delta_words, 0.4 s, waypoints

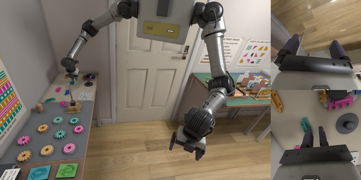R -464 586 992, -2 92 38, 100 0 4, 20. L 240 495 319, 0 100 0, 93 0 -37, 94. Base. Camera 645, 4 56 83, 100 -8 0

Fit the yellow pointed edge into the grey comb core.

R left 128 down 11 away 103 tipaway 7 ccw 8 tipleft 1 L right 0 B500500500
